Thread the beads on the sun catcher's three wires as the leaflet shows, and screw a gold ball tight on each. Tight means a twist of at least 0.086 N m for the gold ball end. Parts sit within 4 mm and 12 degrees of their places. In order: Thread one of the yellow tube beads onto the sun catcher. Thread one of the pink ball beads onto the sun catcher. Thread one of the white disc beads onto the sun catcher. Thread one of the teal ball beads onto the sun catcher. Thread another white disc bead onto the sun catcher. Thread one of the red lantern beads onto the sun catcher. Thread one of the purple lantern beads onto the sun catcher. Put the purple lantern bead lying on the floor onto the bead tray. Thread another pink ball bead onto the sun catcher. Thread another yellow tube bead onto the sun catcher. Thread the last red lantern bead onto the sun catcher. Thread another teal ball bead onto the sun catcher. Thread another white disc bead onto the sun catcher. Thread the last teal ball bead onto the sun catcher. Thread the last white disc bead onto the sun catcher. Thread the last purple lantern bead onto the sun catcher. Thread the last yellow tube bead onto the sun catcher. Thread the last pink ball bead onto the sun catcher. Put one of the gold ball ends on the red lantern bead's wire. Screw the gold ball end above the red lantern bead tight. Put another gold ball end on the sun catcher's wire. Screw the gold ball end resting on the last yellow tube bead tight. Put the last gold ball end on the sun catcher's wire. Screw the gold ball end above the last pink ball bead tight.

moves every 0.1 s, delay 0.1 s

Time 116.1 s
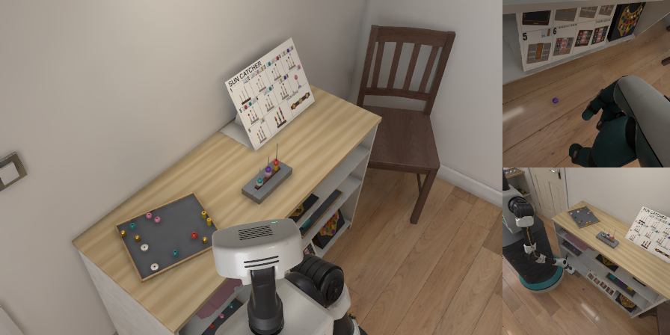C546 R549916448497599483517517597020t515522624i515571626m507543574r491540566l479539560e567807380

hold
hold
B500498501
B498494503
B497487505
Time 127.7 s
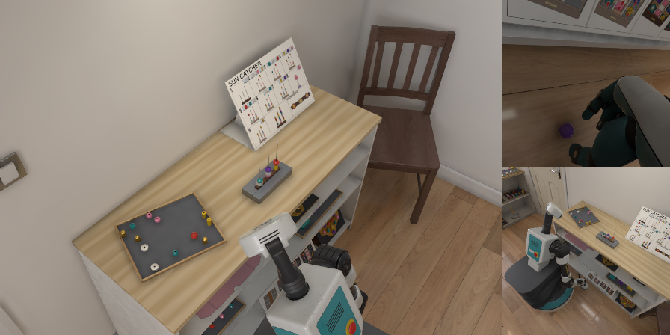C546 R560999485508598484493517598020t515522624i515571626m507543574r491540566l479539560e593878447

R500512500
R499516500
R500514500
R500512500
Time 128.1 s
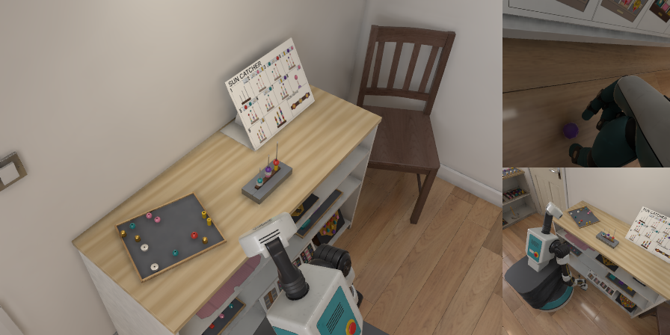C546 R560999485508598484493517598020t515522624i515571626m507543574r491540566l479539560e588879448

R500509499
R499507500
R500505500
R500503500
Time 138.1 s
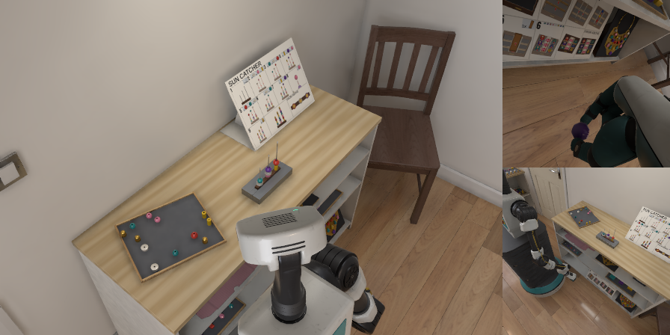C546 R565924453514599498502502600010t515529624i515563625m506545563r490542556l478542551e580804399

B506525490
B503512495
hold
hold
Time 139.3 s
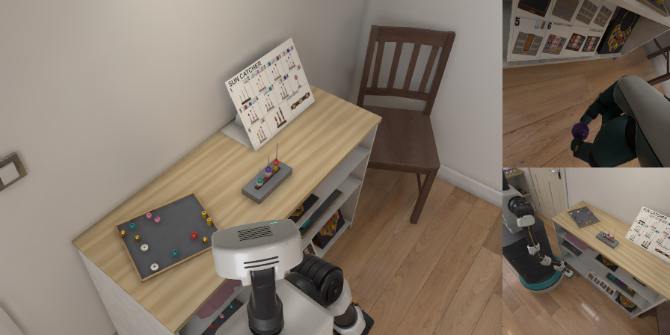C546 R559924446513599498504501600010t515529624i515563625m506545563r490542556l478542551e572804392

R529482535502484505500
R533477536503482505500
R531473536503482505500
R530470533502483505500
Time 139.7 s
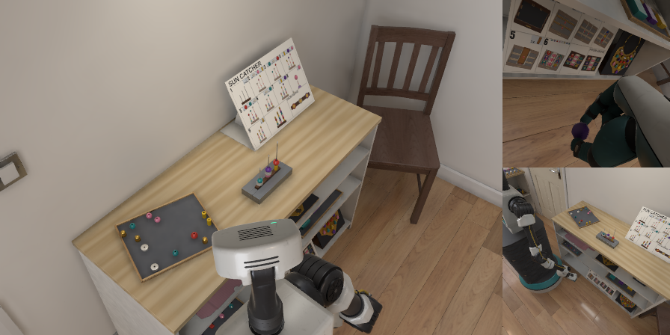C546 R570919459507600504483498599010t515529624i515563626m506545563r490542556l478542551e579798400

R529466533501483504500
R527462531501482504500
R524459530501482504500
R522456528500482504500
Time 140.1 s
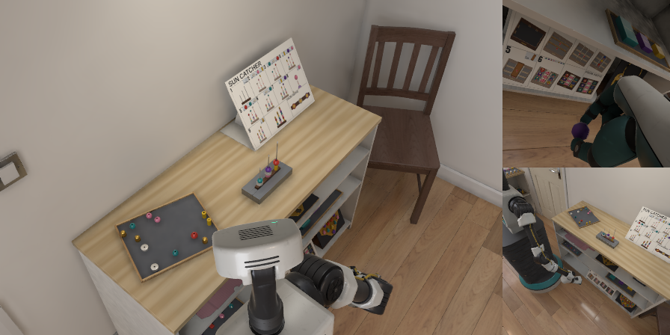C546 R582907472500600506460494592010t515529624i515563626m506545563r490542556l478542551e587790410

R519454526498482503500
R517451524497481503500
R514450522497481503500
R511448520496482502500
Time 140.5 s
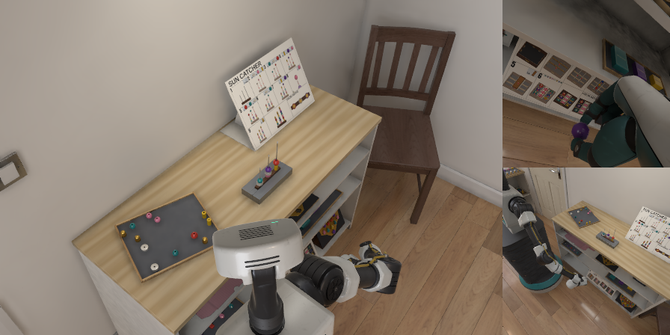C546 R590889483494600504438493579010t515529624i515563626m506545563r490542556l478542551e593779419

R507448517495482501500
R505446516494482501500t501507499i502490497r500501499
R502445514493482501500
R499445512492483500500
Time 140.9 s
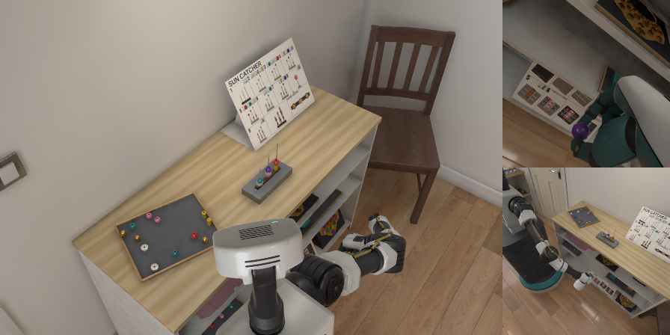C546 R594869491492600496421496561010t515529624i515563625m506545563r490542556l478542551e596767428

R496444510492483500500
R494444509491483499500t501509498i501492498
R491444507491483499500
R488445505491484498500
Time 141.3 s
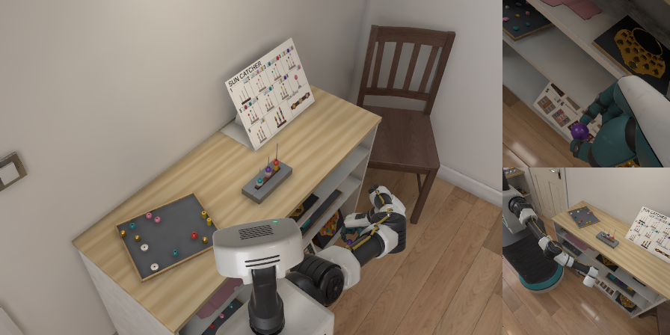C546 R594848495494598483408501540011t515528625i516562625m506545563r490543556l478542551e595755436

R486445504491484497500
R483445503491484496500
R480446501492484497500
R477448499492484497500
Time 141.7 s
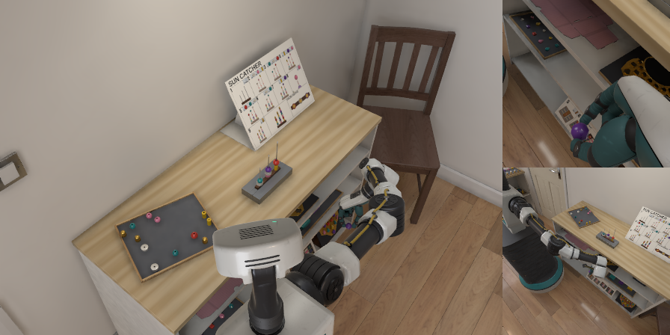C546 R589827498503595470402509517010t515528624i516562625m506545563r490543556l478542551e593744443

R474448498493484496500
R470452497495484496500
R465455496497483497500
R459462494499482499500
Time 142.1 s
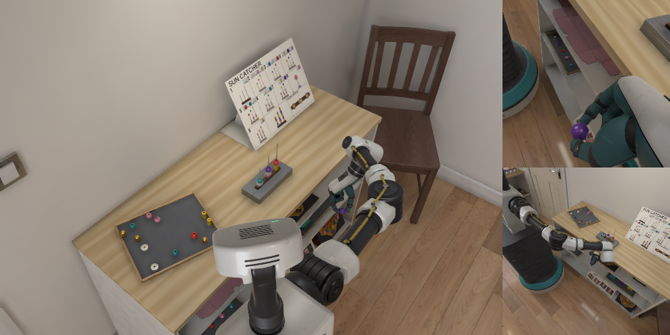C546 R580807499516592464401515494010t515528624i516562625m506545563r490543556l478542551e591735446

R454468494502482500500
R450476493505483501500
R448482494508484502500
R448488494510484504500
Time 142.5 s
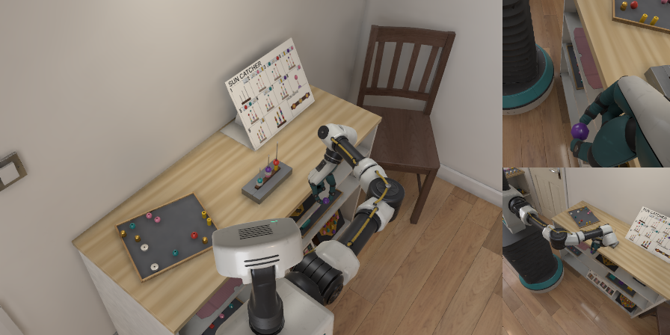C546 R562794499525592471406516470010t515528624i516562625m506545563r490543556l478542551e590735447

R446491495511485505500
R447494495512487505500
R446495495513488506500
R448495495513489507500
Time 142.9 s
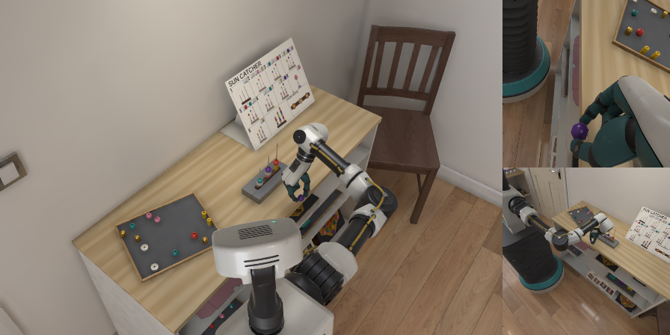C546 R541791498525597491413518454010t515528624i516562625m506545563r490543556l478542551e587745448

R447495494514490507500
R447494494515492507500t502509498
R448494493515493508500
R448494492515493509500
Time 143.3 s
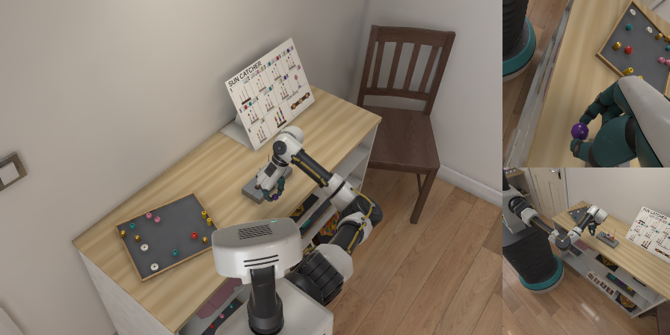C546 R519790498516598513419520446010t515528624i516563625m506545563r490543556l478542551e578757449

R449495492515494509500
R448495491515495510500
R448496490515497511500
R448497489515498512500
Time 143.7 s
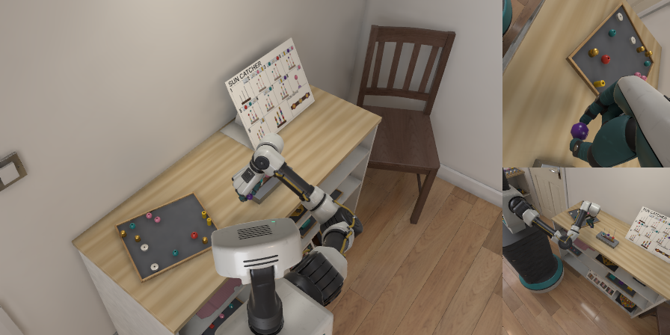C546 R498788497503594534421522443010t516528625i516563625m506545563r490543556l478542551e566771449

R449499488514499513500
R449502487513500514500
R450505487513501515500
R450509487512501516500
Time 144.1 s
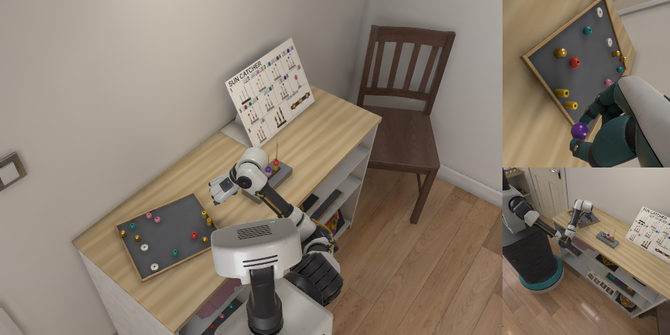C546 R477788494486585551418519446010t516528625i516563625m506545563r490543556l478542551e549786442

R450512487512501516500
R451516488511501515500
R452516488511501515500
R460512490510500512500
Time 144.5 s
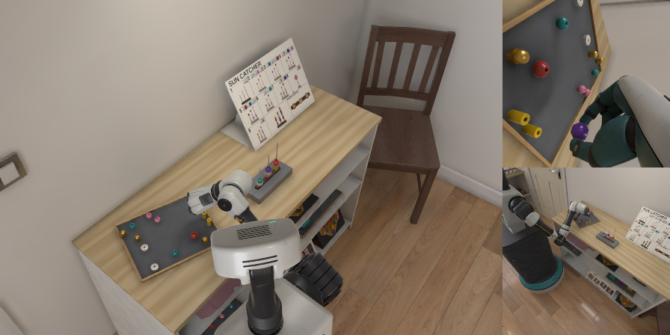C546 R456792490470571564414509450010t516528625i516563625m506545563r490543556l478542551e531800426

R471507493508500509500
R485503496
R495501498502500502500
hold
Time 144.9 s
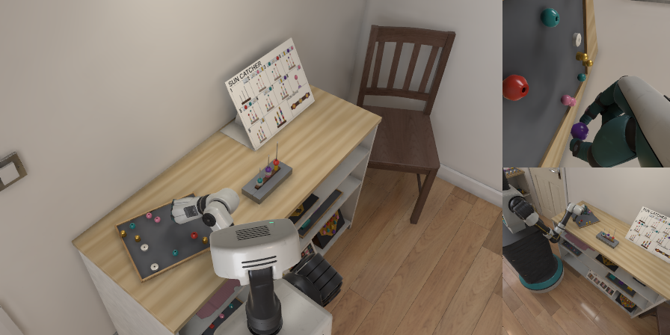C546 R443796488462559571413504451010t516528625i516563625m506545563r490543556l478542551e521804413

hold
hold
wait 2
R499498497
hold
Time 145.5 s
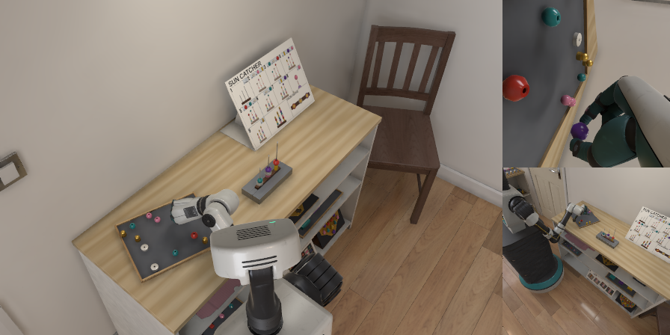C546 R442796488462559571413504451010t516528625i516563625m506545563r490543556l478542551e521804413

hold
hold
R500506498
R501513498
R501518497
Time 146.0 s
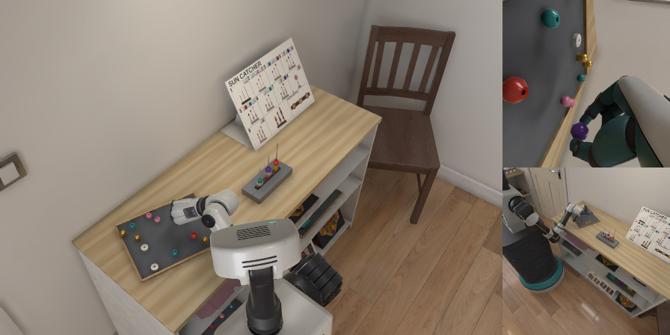C546 R442797487462559571413504451010t516528625i516563625m506545563r490543556l478542551e521805412

R501519498
R500518498
R500515499
R500511499
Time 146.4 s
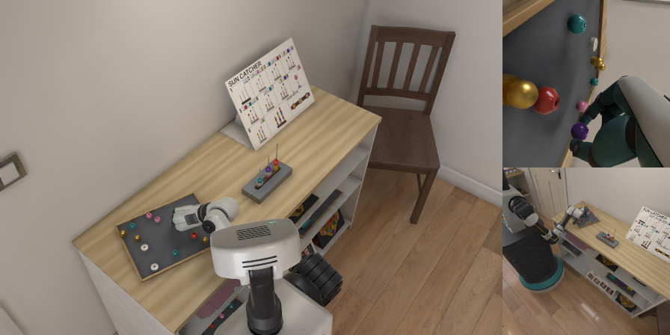C546 R443805487462559571413504451010t516528625i516563625m506545563r490543556l478542551e523806409

R500508499
R500504499
R500502499
hold
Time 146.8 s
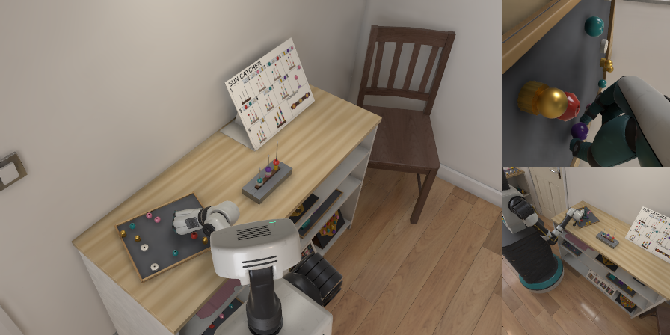C546 R442809487462559571413504451010t516528625i516563625m506545563r490543556l478542551e524807408

Rt500507498i500494498
Rt500502499i500498499
Rt500499500i500501500
Rt500497500i500503500
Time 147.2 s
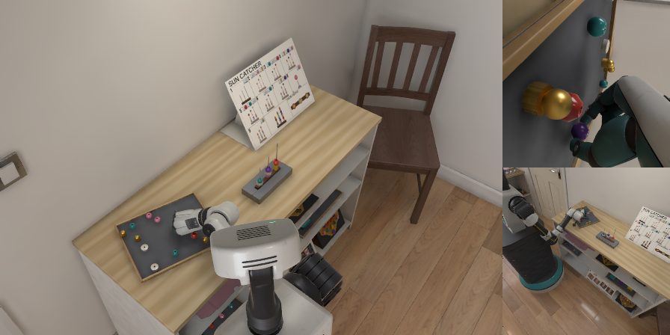C546 R442809487462559571413504451010t516529624i515563625m506545563r490543556l478542551e524807408

Rt500495500i500505500
Rt500494500i500507500m500499505r500498504l500499504
Rt500497500i500505500m500499506r500499503l500499503
Rt499500500m500500506r500498507l501498506
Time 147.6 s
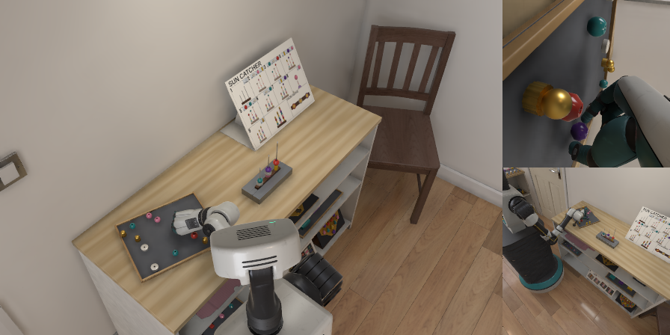C546 R443809487462559571413504451018t516524624i515568625m506544563r490542556l478541551e524807408

Rm500500506r500499504l500500503
Rm500500505l500500503
Rm500499504r500500502l500500502
Rm500500502r500500502
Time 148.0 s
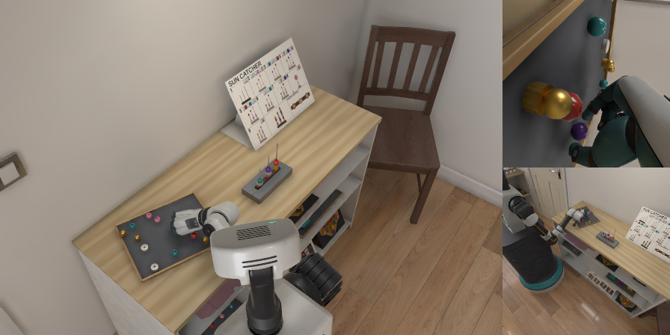C546 R443809487462559571413504451019t515523624i515571625m506544572r490540562l478540556e524807408

Rm500500502
R500499498r500500502l500500501
R499495498499500500500t500503500i500498500m500500501l501499501
R498488499497501499500t500507499i500493499m500500498r499500500l501500500
R495483500494502497500t500502500i500498500m500501500r500500501l501499501
